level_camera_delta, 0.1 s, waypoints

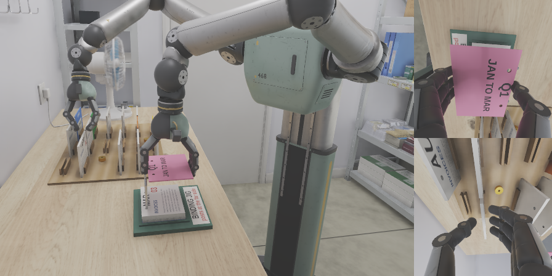R -400 347 1029, 7 94 -34, 98 0 21, 23, tips 0 -21 145, 23 19 147, 0 19 147, -23 19 147. L -85 357 750, -3 100 0, -98 -3 -20, 98, tips 0 60 145, 23 -56 147, 0 -56 147, -23 -56 146. Base. Camera 485, 1 34 94, 100 -3 0

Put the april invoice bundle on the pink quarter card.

R499535501500500499501t500500500m500500500r500500500 L480505495499500501485t500487501i500508501m500506501r500508501 B500500500
